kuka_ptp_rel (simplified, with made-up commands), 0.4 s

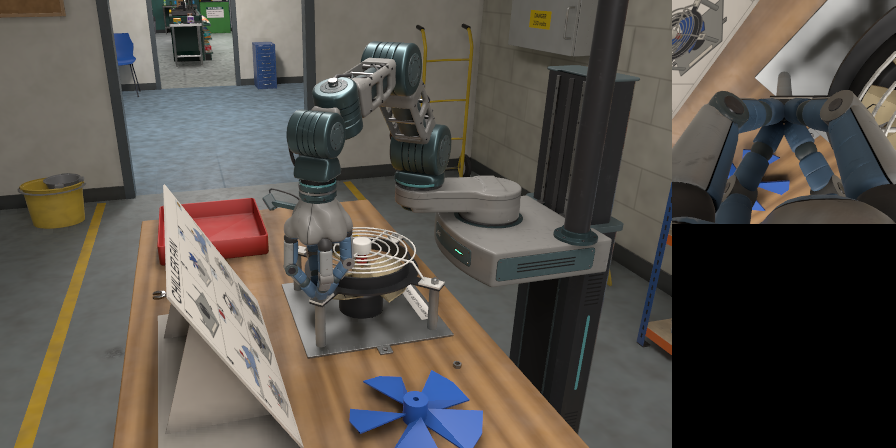R joints 13 -61 35 75 0 70 -132, 534 301 121, 0 0 -100, -100 1 0, 5, tips 0 -12 158, 13 0 158, 0 12 158, -12 0 158. Torso joints 588. Base. Camera 723 1159 597, -23 -90 -38, -97 25 -1

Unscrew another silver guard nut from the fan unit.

PTP_REL {A1 0.70, A2 -0.97, A3 0.27, A4 -0.32, A5 0.47, A6 -0.07, A7 -26.77}
GRIP(0.0)
SET_ring({ring_x 0.8, ring_y 0.0, ring_z -0.9})
